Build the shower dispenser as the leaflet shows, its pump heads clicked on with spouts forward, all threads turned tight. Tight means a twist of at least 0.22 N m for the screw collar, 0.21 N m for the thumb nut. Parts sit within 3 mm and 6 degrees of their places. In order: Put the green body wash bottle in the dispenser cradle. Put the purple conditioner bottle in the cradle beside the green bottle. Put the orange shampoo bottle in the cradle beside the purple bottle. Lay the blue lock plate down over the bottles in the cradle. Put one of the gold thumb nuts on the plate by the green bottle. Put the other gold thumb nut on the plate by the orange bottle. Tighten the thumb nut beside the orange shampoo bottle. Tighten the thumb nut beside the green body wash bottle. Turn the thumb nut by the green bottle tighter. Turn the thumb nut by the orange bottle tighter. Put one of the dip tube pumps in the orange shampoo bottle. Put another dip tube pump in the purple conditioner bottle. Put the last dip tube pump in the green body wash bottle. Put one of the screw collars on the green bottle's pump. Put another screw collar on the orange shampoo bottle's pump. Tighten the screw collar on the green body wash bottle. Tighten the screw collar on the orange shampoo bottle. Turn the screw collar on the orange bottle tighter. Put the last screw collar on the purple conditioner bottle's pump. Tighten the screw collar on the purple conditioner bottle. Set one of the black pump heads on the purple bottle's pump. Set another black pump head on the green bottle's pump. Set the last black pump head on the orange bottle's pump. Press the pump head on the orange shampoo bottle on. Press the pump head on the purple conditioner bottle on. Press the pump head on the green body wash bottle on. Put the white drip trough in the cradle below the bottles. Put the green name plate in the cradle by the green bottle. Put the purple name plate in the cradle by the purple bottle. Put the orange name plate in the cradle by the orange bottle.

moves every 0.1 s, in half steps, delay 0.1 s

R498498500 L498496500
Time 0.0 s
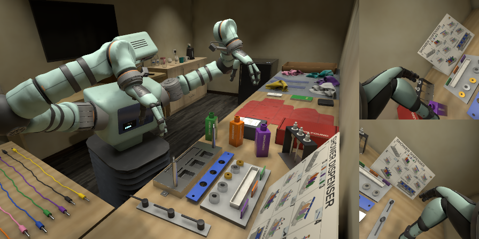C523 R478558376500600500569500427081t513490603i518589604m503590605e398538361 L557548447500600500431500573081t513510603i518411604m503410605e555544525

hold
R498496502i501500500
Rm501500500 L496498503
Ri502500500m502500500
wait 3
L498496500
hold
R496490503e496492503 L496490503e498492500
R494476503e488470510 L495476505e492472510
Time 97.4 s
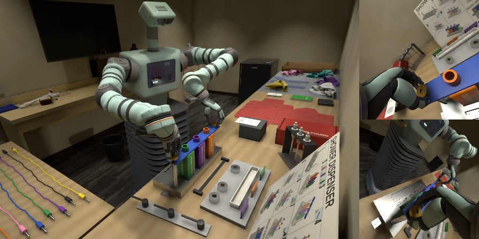C523 R489597399499600500538500592027t513519604i520558605m506558605e433551429 L531597461500600500405500530026t513480605i520441605m505442605e559535520

R499496504500536500500i500495500m500495500e463516499 L501498504500536500500t500497499i500501500m500501499
R499496504498564500500t500503500i500499500m500498500 L498498502500564500500t501488497i500504499m500505498
R498496502498592500500t500511498i499496499m500495498 L498498502500590500500t501481495i499507498m499509497
R498496502500604498500t501519495i499493497m499492496 L499498504498602500500t502480494i499510497m500510497e558548572
R498496502500604498500t502520494i498491497m499490495 L500498502498604500500i499510497
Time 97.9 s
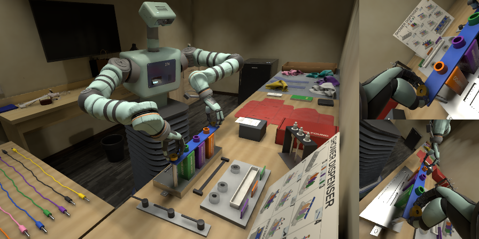C523 R489597400498600500583502556023t513520604i520555605m506556606e417554429 L532597461500600500437500577022t513477604i520442605m505443605e569544529

R498496500500604498500t502520494i498490497m499488495 L500498502500606500500
R498496500499606496500 L498498502500606500500t502481494
R496496501500606498500 L498498502500606500500
R496496503500604498500 L498498502500606500500
R496496503498604498500 L498498502498604500500
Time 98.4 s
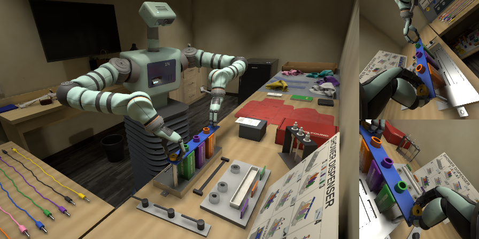C523 R489597400499600501588501452021t513522604i520554605m505557606e398546432 L532597461500600501541499591021t513477604i520442605m505443605e579550545

R494496503498606498500 L496496503498604500500
R494496503498606498500 L496496503500606500500
R496496503498606500500t501516495i499488496m500486495 L496496503500606500500
R494496503500606500500 L495496505498606500500
R495496505500606500500 L495496505498606500500
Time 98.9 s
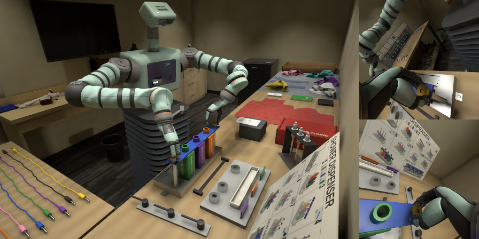C523 R489597399501600501516500401021t514523604i521555605m506557606e407547429 L532597460500600500597500524021t513477604i520442605m505443605e573554536

R497496505498606502500e596476492 L495496505500606498500
R497494507498598502500 L495496505500598498500
R497494507498560502500 L495496505500560498500
R497494507498522502500
hold
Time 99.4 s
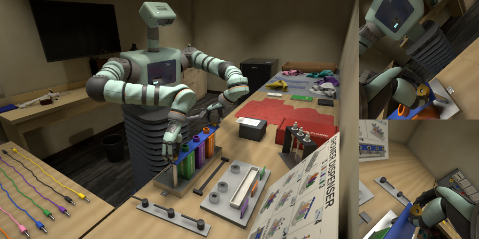C523 R489597399501600499443500418021t515522604i521554605m506556606e428541428 L532597460498600499587501450021t514477604i520443605m506444605e556551519

Rt498518495m499488495
R497494507500498500500t499514497i498492498m499491497 Lt501485496i499507499m499506498
R497494507500494500500t499505499i499497499m500497499 L497496507500494498500t500495499i499502499m500502499
R497496507500482502500t500499500i500501500m500501500 L497496507500484498500t500501500i500499500m500499500
R497496507500450502500i500501500m500501500 L497498507502450498500t500501500
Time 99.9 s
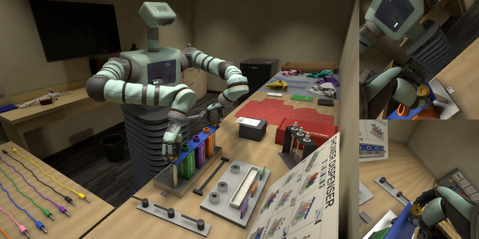C523 R489597399500600499448500415023t516521604i521556605m506557606e427542428 L532597460499600499589500455024t514479605i520442605m505444605e557551520

R497496507500420500500t499498500i500501500m500502500 L499498506502418500500t500501500i500498500m500498500
R499496504500406500500t499498500i500501500m500502500 L501498506500406500500t501500500i500497500m500497500
R501496504500402500500t499494499i500505499m500506499 L501498506498402500500t502503499i500495500m500494500
R501496504500402500500t499496500i499505499 L501496504498402500500t501504499
R500496502500404500500t498497500i498504499m499504499 L501498504500402500500t500503499e542488559
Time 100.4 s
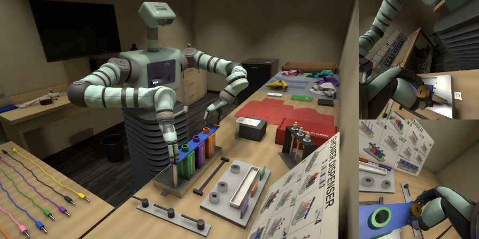C523 R489597400500600500521500402032t515517604i522561605m506562606e410546429 L531597461501600500596500529031t514483604i520438605m505439605e570555534

R500496500500404500500i499502500m499501500 L500498502498402502500t499501500
R498498500500402500500i499500500 L500496502498402502500
R498498500502402500500m500499500 L499496504498404500500
R500496500502404498500 L498496502498404500500
R500496500502404498500 L500496502498404502500
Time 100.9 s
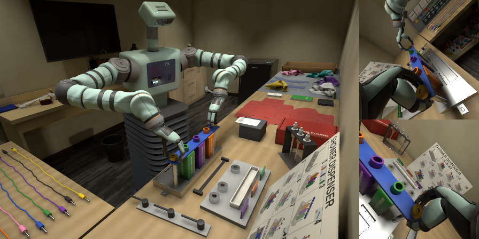C523 R488597400499600500591501459036t513515604i520564605m505564605e398545432 L532597461501600500533500594035t513485604i520437605m505437605e579548545

R500498500500402500500 L500498502500404502500
R500496502500402500500 L500496500500402500500
R501496504500404500500 L500496500500402498500
R501496504500402500500 L500496502500402498500
R501496504500402500500 L501496504500402500500
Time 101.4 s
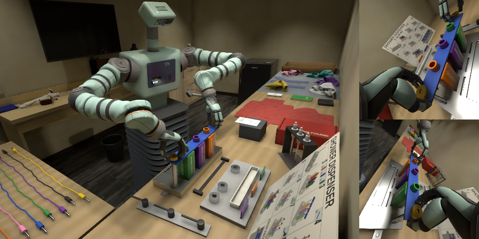C523 R488597399499600500588500548036t513515604i520563605m505563605e409552430 L531597460499600500445500583035t513484604i520437605m505437605e573543535

R501496506500404502500 L501496504500402500500
R501496506498410502500 L500496502502410498500
R501494504498444502500 L499494504502444498500
R501494504498480502500
L499496504500496500500
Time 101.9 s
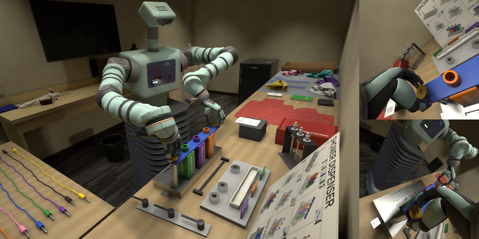C523 R489597399500600501535499594036t513515604i520563605m505563605e434552429 L532597460500600499404500527035t513484604i520437605m505437605e559533520

hold
hold
R498496502498502500500t500502500i500498500m500497500 L500498502500502500500t500498500i500502500m500502500
R498496502498504500500t500505500i500496500m500495500 L500498502500504500500t500495500i500504500m500505500
R499496504500508500500m500495500 L499496504500508500500i500504500
